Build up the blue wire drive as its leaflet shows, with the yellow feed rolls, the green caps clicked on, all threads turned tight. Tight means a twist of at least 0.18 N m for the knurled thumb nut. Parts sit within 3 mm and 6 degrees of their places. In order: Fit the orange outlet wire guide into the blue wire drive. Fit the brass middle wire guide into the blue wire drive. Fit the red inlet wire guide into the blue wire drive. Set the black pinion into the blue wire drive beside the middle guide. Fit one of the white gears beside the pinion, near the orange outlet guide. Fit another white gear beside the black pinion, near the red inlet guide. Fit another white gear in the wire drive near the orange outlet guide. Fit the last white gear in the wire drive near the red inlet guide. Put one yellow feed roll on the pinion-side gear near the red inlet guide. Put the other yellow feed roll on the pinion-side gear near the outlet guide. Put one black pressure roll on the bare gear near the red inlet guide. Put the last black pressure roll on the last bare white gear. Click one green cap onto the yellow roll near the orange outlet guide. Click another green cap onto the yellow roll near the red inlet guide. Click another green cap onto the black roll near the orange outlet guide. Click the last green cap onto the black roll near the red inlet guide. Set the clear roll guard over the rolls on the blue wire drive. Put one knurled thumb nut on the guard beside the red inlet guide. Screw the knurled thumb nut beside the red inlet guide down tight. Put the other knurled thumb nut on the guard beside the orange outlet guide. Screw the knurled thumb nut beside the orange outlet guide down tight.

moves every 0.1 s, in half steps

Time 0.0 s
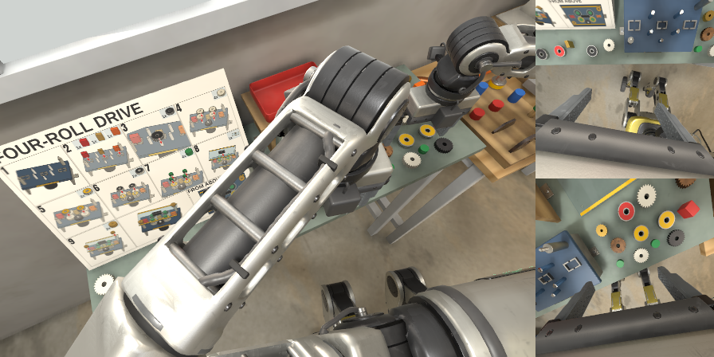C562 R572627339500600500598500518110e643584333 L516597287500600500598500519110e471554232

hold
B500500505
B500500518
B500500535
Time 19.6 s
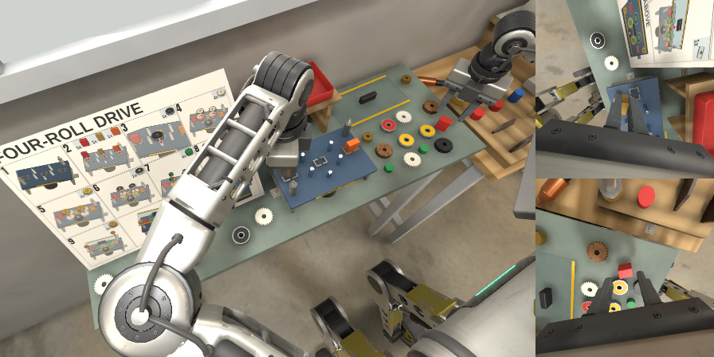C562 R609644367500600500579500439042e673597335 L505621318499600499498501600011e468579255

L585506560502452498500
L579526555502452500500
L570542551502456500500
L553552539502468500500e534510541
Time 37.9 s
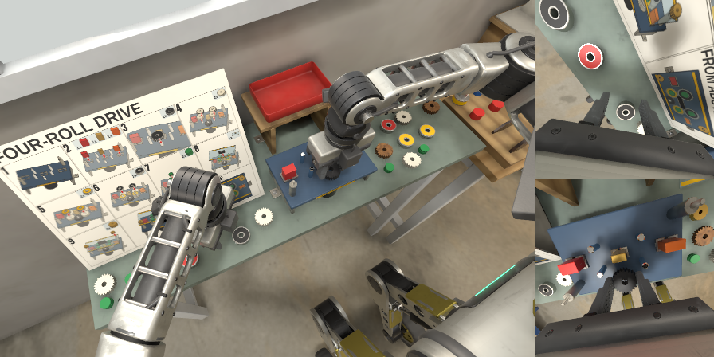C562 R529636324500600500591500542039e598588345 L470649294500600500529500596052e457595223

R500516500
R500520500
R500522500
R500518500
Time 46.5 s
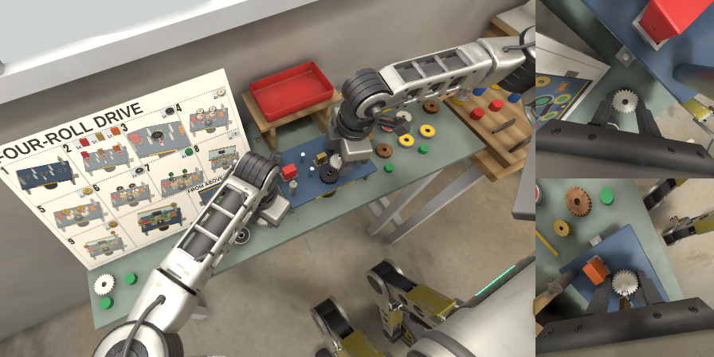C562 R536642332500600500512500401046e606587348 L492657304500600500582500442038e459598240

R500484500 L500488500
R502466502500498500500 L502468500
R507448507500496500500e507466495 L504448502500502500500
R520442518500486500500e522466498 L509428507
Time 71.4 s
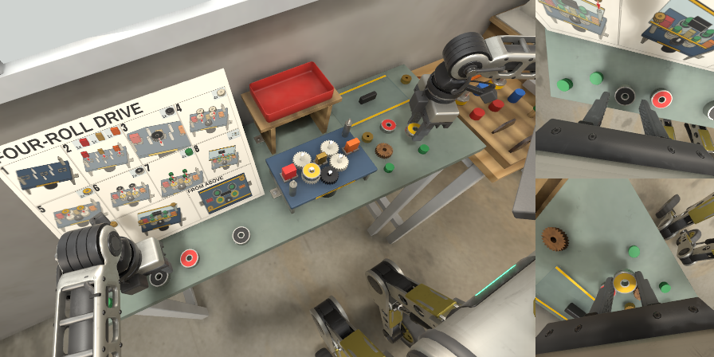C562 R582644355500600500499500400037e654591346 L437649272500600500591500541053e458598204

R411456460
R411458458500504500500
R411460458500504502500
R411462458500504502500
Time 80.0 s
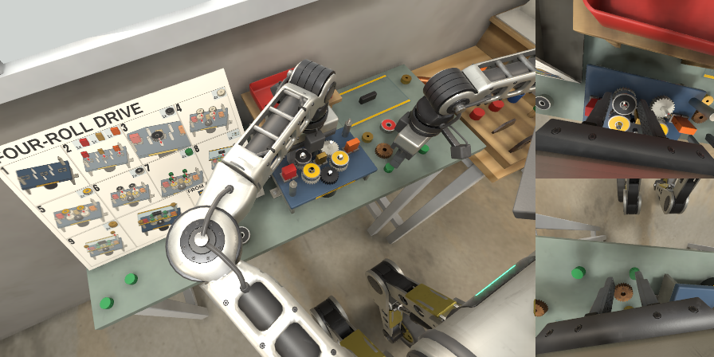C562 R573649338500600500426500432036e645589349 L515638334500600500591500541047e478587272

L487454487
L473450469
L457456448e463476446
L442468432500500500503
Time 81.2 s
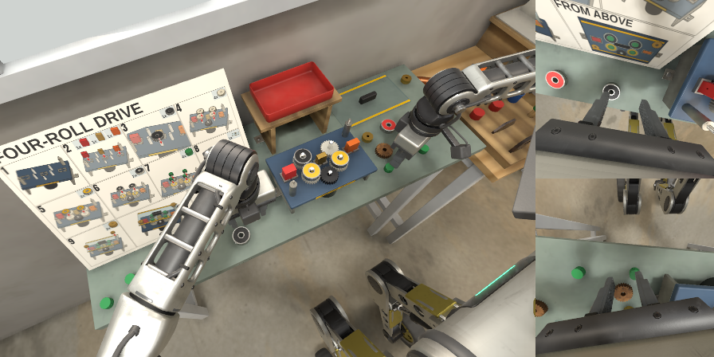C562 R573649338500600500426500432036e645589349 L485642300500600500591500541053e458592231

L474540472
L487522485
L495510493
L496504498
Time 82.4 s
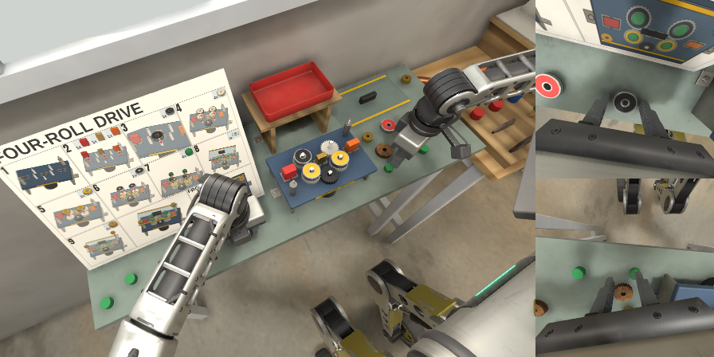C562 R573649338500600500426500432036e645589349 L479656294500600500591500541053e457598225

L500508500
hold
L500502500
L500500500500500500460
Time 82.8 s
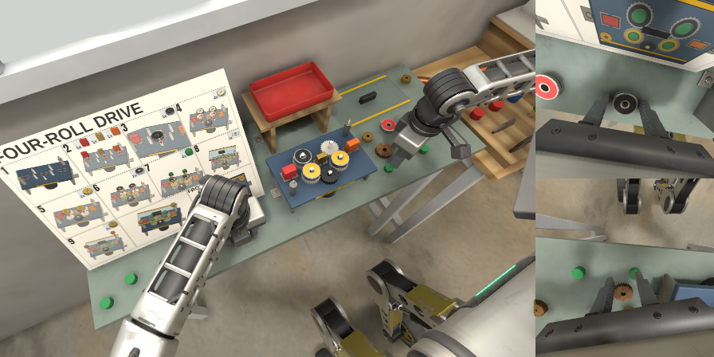C562 R573649338500600500426500432036e645589349 L479657294500600500591500541053e457598226

L500500500500500500460
L500500500500500500460
L500500500500500500490
L500498500500500500490
L502490502500500500490
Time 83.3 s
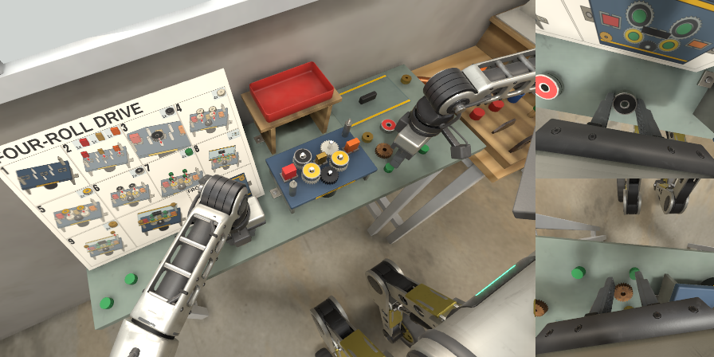C562 R573649338500600500426500432036e645589349 L479657294500600500591500542038e457598226

L506480505
L515462513
L524444522
L537428534
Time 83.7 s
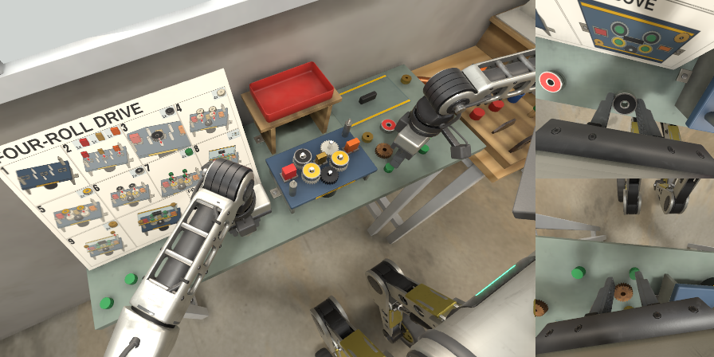C562 R573649338500600500426500432036e645589349 L482649297500600500591500541038e457595229

L546422542e513460555
L552420547e520452564
L554422547
L558432551
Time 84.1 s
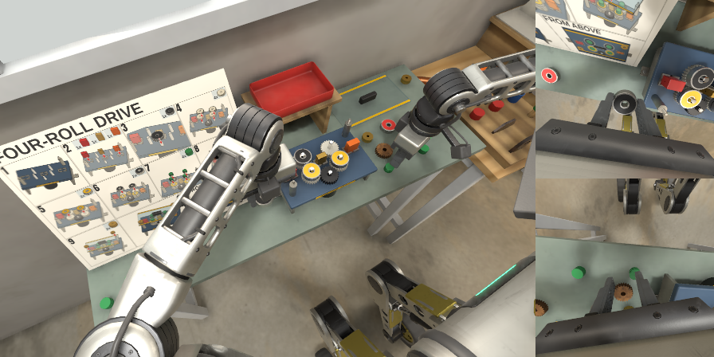C562 R573649338500600500426500432036e645589349 L495630308500600500591500541038e461586243

L561444556
L567464560
L572482565
L576500569
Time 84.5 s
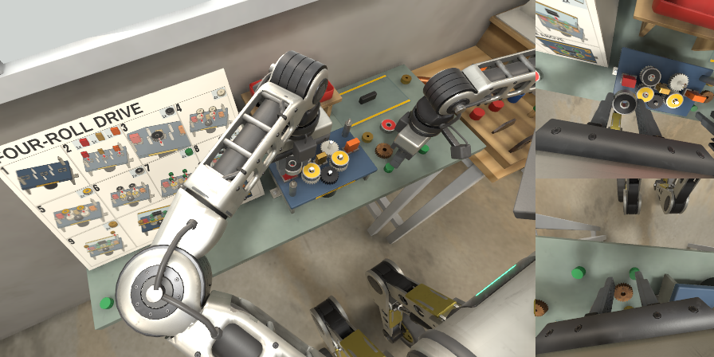C562 R573649338500600500426500432036e645589349 L510623322500600499591500541038e470581260

L578512571502500500500e561492576
L576520569
L572522565
L559526556
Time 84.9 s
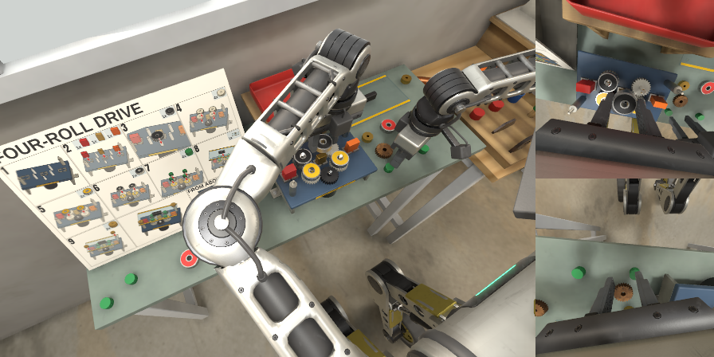C562 R573649338500600500426500432036e645589349 L526628336500600500591500541038e484581276

L544526542
L524520524
L509512509
L502506502
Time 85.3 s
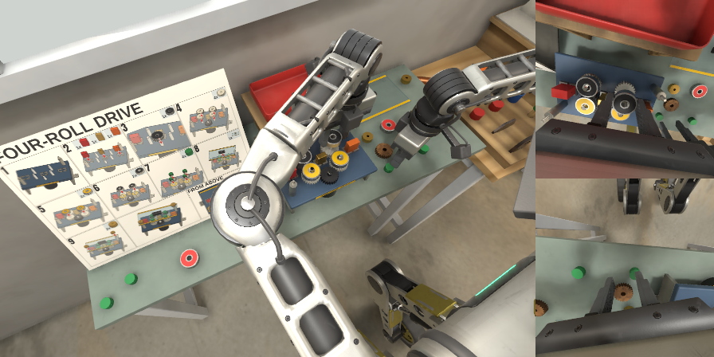C562 R573649338500600500426500432036e645589349 L531631341500600500591500542038e491583281

hold
hold
L500500500
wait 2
L500502500
L500506500
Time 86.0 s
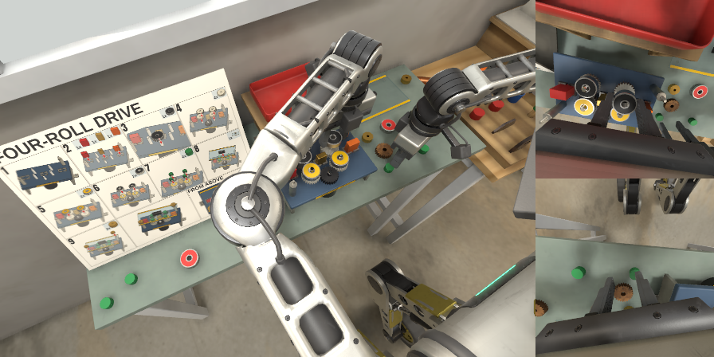C562 R573649338500600500426500432036e645589349 L531632341500600500591500541038e491584281

L500512500
L500516500
L500516500
L500516500
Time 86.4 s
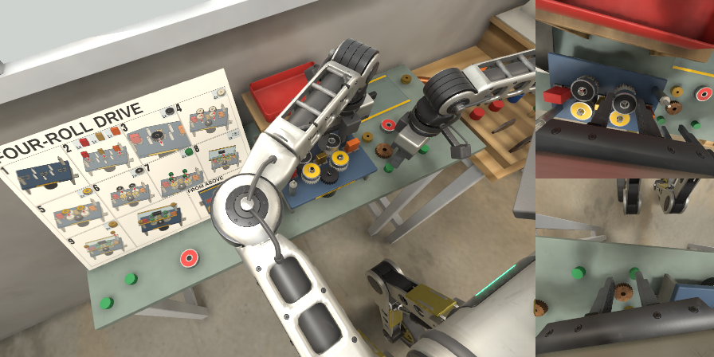C562 R573649338500600500426500432036e645589349 L531635341500600500591500542038e490585281

L500516500
L500516500
L500514500e500500500
L500508500
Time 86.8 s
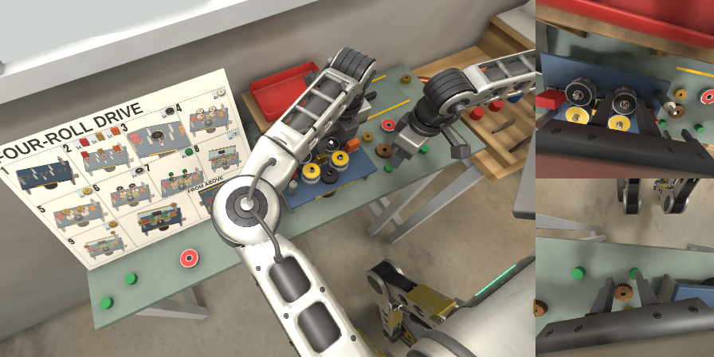C562 R573649338500600500426500432036e645589349 L531639341500600500591500542038e490587282

L500502500
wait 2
L500504500500500500510
L500504500500500500508
hold
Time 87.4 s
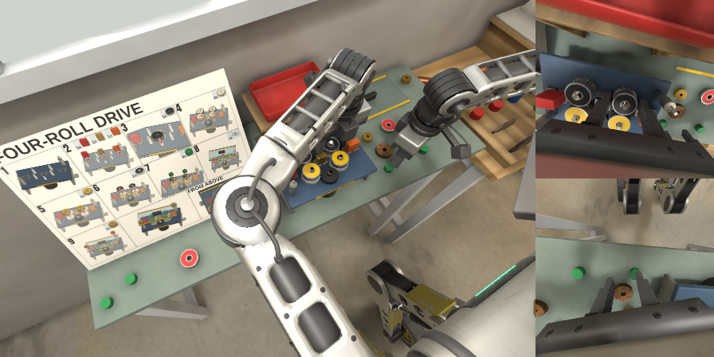C562 R573649338500600500426500432036e645589349 L531639341500600500591500542046e490587281

hold
R494500497 L500492500
R486500495 L500482500
R481502492 L496470498
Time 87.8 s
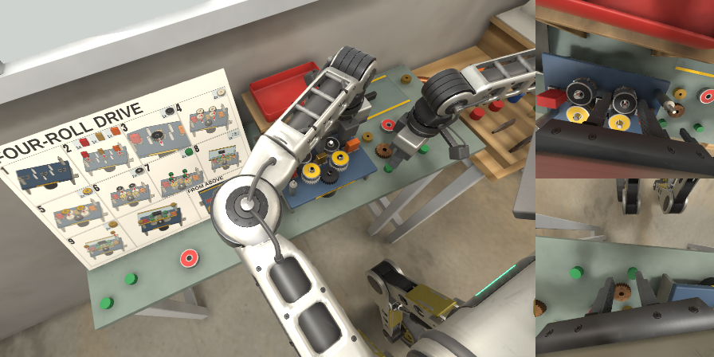C562 R573649338500600500426500432036e643589349 L531638341500600500591500542046e490586281

R481502490 L491456493
R487500493 L472454481
R492500497 L449466465
L426482451
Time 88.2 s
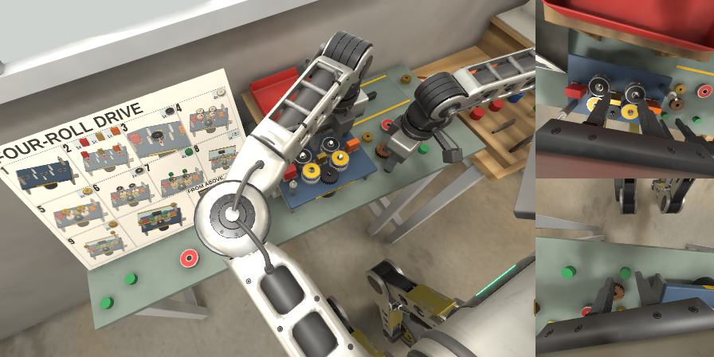C562 R569649336500600500426500432036e640588350 L525629337500600501591500542046e485582277

R498500500 L415494442e432496433
L411500438498500500497e435498426
L409500437
L407504439
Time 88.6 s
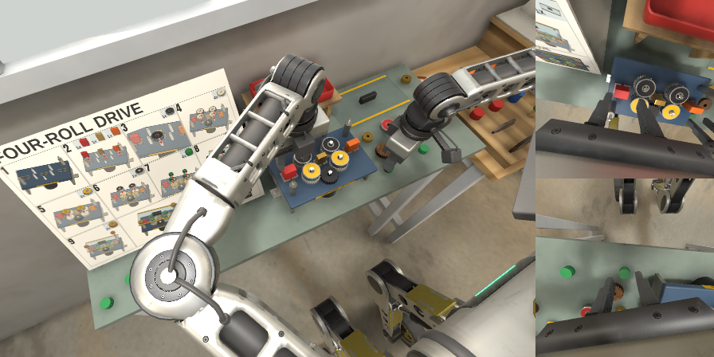C562 R569649336500600500426500432036e640589350 L506628324500600500591500542043e471583261

L409508439
L409514437
L409516437e464514414
L409518439500500502497
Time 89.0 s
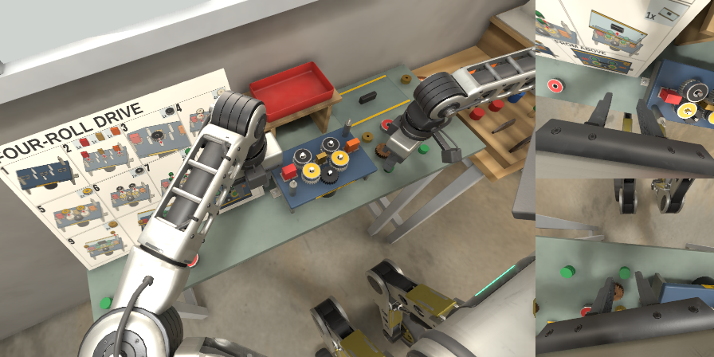C562 R569649336500600500426500432036e640588350 L485631310500600500591500542043e461587243

L411518440
L411522440
L409520439
L409520439
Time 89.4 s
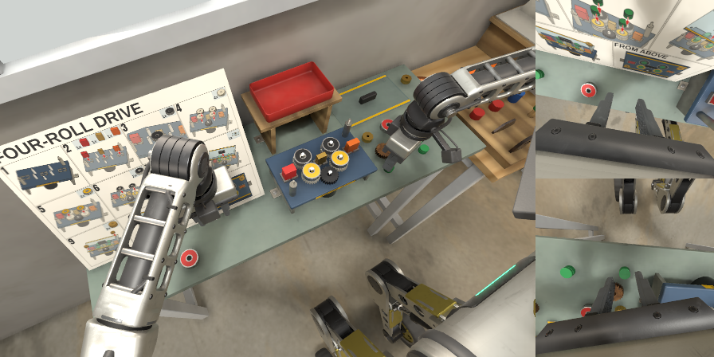C562 R569649336500600500426500432036e640588350 L466635297500600501591500541040e457591225

L411518440
L411518440e501508442
L411520440
L411520440500500500497
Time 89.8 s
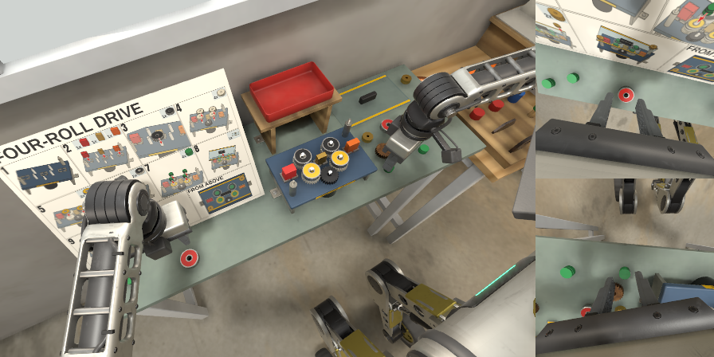C562 R569649336500600500426500432036e640588350 L446639283500600501591500541040e457594212

L409522439
L409522439
L411524440
L415524442
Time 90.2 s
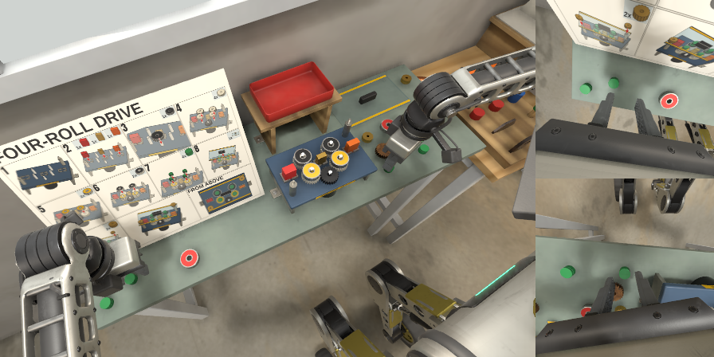C562 R569649336500600500426500432036e640588350 L426644270500600501591500541037e458597205

L421524447
L438520458
L462514474
L481508488
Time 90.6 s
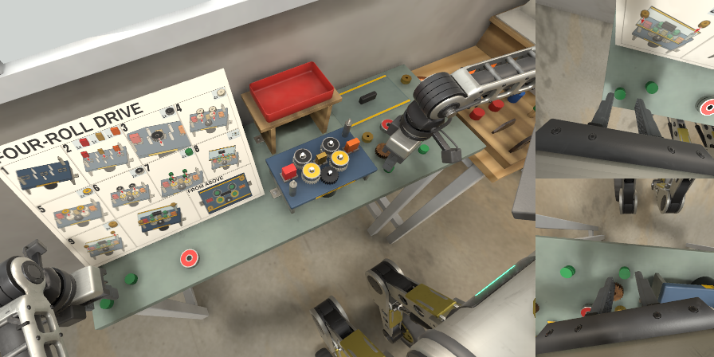C562 R569649336500600500426500432036e640588350 L413649261500600501591500541037e458599204

L492504497
L498502500
L500500500
hold
L500500500
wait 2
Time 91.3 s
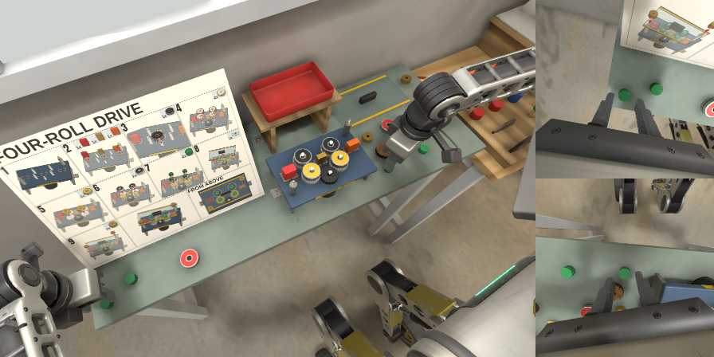C562 R569649336500600500426500432036e640588350 L412649260499600501591500541037e458599204

R500514498
R500528498
R500532498
R500528500
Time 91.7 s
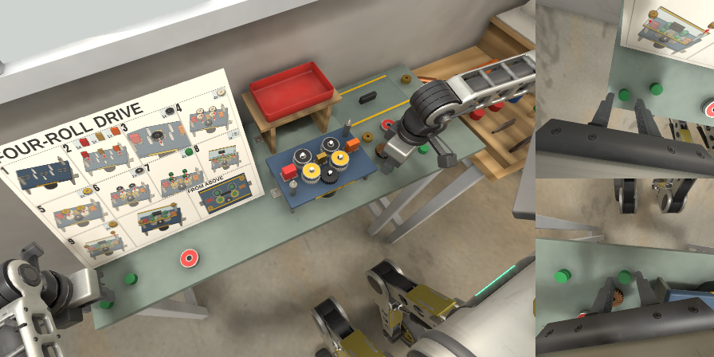C562 R569653336500600500426500432036e639591350 L412649260499600501591500541037e458599204

R500520500
R500510500
hold
hold
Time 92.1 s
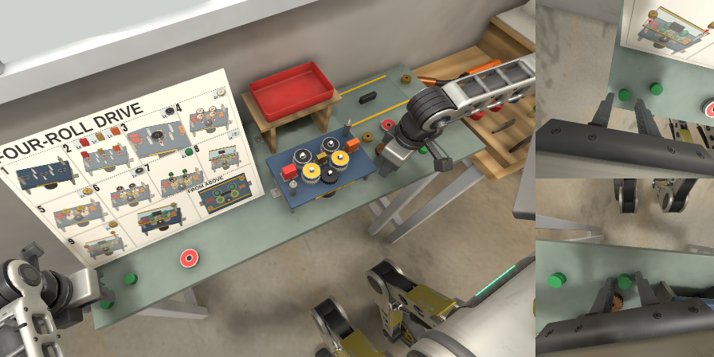C562 R569657336500600500426500432036e639592350 L412649260499600501591500541037e458599204

R500500500500500500464
hold
hold
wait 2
R500492500
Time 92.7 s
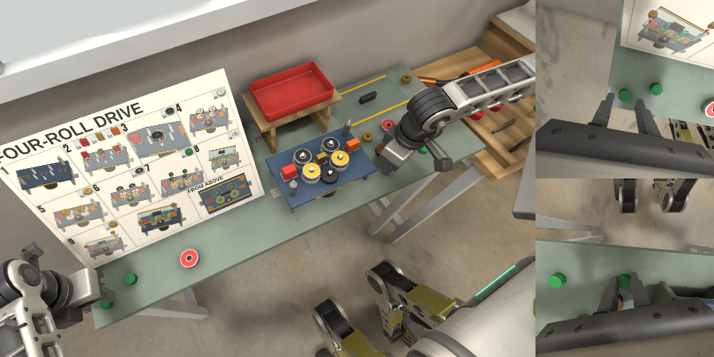C562 R569657336500600500426500432021e639592350 L412649260499600501591500541037e458599204

R498480500
R492460499
R484442499
R470430497e470462497
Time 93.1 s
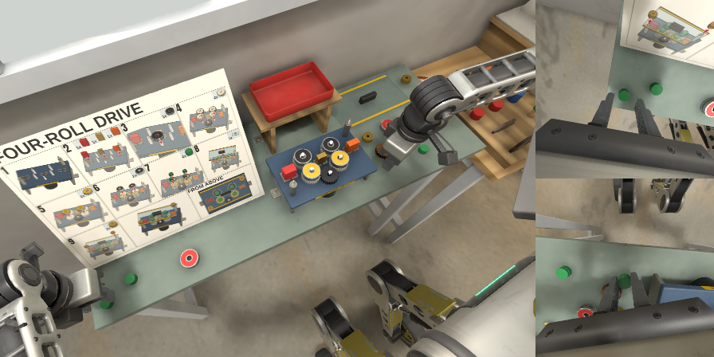C562 R567648336500600500426500432021e638588350 L412649260499600501591500541037e458599204

R454428496e452454496
R434434492e434460496
R421444491
R413456490
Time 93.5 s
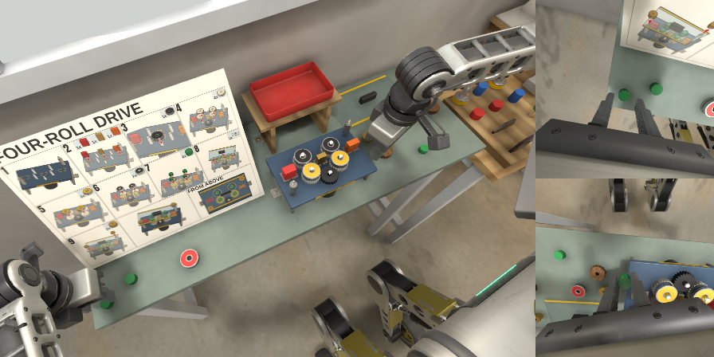C562 R554634334500600500426500432021e624580349 L412649260499600501591500541037e458598204

R413470490
R423486491
R440500493
R466508497
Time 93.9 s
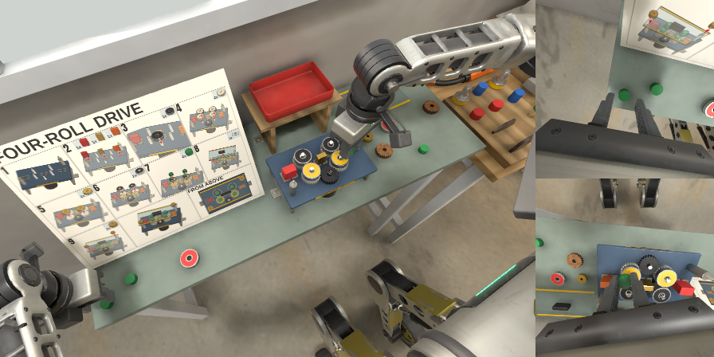C562 R538630332500600500426500432021e608578346 L412650260499600501591500541037e458598204

R486510501
R496506502
R498502500
hold
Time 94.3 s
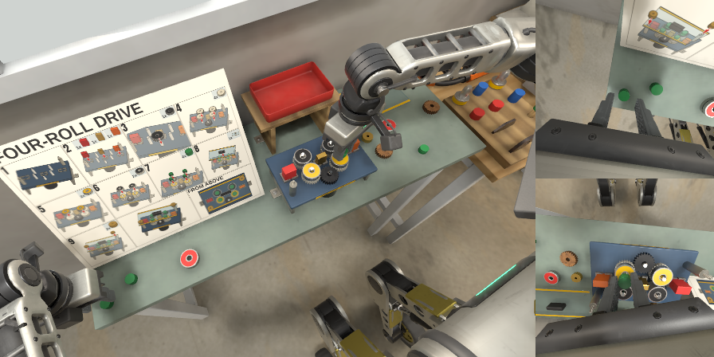C562 R535631332500600500426500432021e606579346 L412649260499600501591500541037e458598204

R500502500
hold
hold
hold
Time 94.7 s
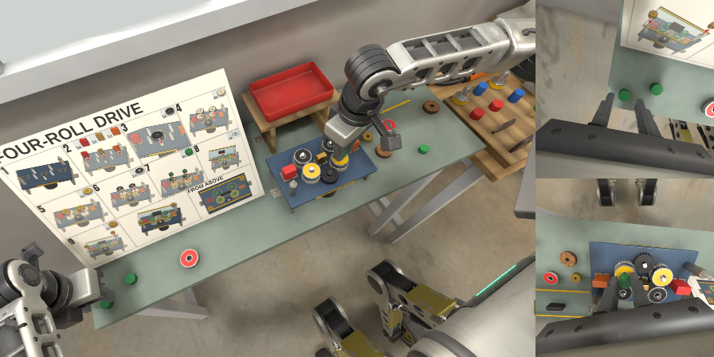C562 R535631332500600500426500432021e606579346 L412649260499600501591500541037e458598204

R500502500 L498514500
R500506500 L496526500
R500512500 L498532500
R500516500 L500528500
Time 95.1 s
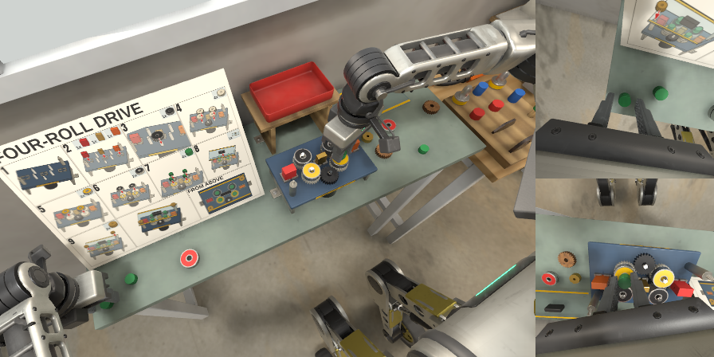C562 R535633332500600500426500432021e606579346 L411655260500600501591500541037e458599205

R500516500 L500520500
R500516500 L500510500500500500463
R500514500 L500504500
R500514500
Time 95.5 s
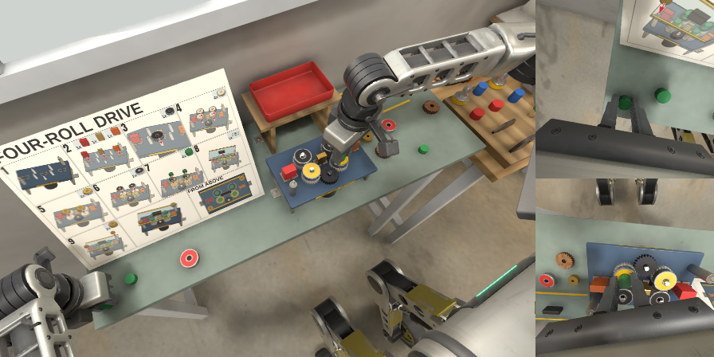C562 R535635332499600500426500432021e606580346 L411657260499600501591500541021e458600205

R500510500
R498504502
R498498502
R498494502
hold
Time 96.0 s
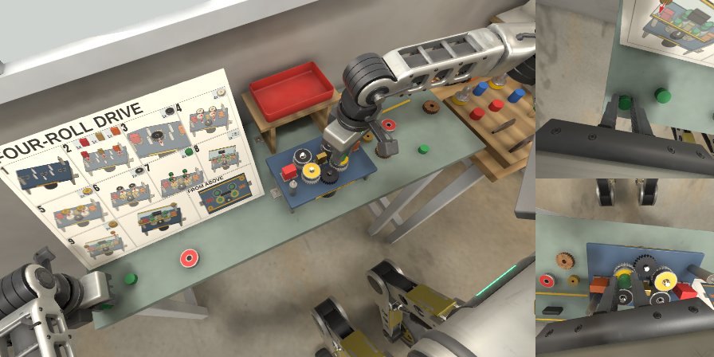C562 R535635332500600500426500432021e606581346 L411657260500600501591500541021e458600204

hold
R498494500500500500511
hold
R500496500
hold
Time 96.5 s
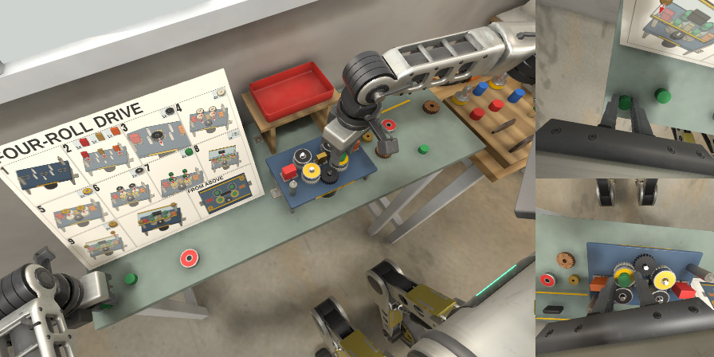C562 R535634332500600500426500432032e606580346 L411657260500600501591500541021e458600204

R500496500 L500498500
R500486500 L502490502
R510476503 L513476507
R525470508502504500500 L531466517
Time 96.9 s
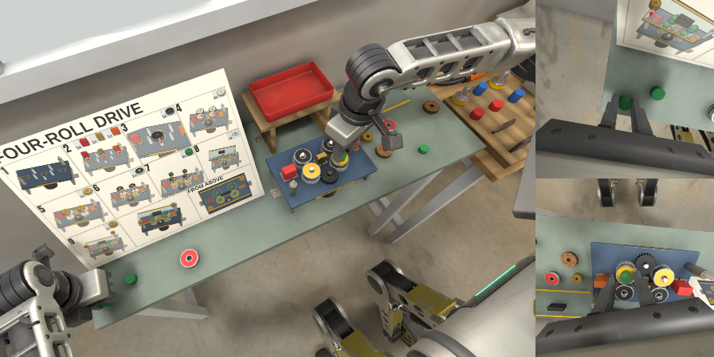C562 R536631332500600500426500432032e607579346 L412654260499600501591500541021e458600204

R547476514502508500500 L550462529e502486498
R570490523500512500500 L569462540
R588508528498514500500 L582464550
R596524531498516500500 L588468552
